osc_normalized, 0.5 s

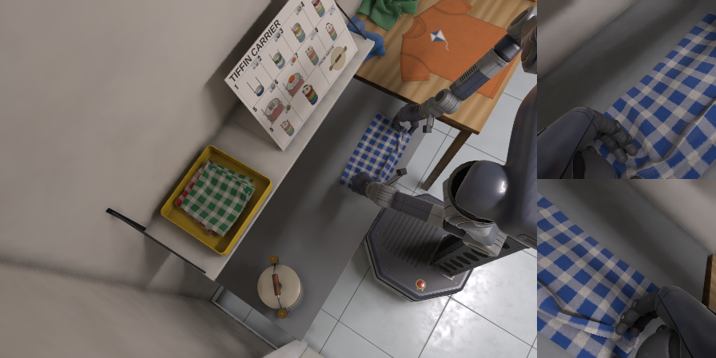R 321 -195 23, -11 7 -99, 98 14 -10, 21, tips 15 29 124, 24 65 125, 6 65 125, -10 40 64, -22 39 59. L 328 86 25, -10 -12 -99, -97 24 7, 21, tips 15 -29 124, 24 -65 125, 6 -65 125, -10 -41 64, -21 -39 59. Base. Camera 205 588 1484, 29 -21 -93, -82 -56 -13

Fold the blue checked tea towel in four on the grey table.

[0.017, -0.190, 0.069, 0.000, 0.000, 0.000, 0.46, 0.000, 0.000, 0.000, 0.000, 0.000, 0.000, 0.000, 0.000, 0.000, 0.001, -0.002, 0.008, 0.000, 0.000, 0.000, 0.001, 0.194, 0.085, 0.000, 0.000, 0.000, 0.46, 0.000, 0.000, 0.000, 0.000, 0.000, 0.000, 0.000, 0.000, 0.000, 0.000, -0.002, 0.012, -0.004, 0.000, 0.007, 0.000, 0.000, 0.000]
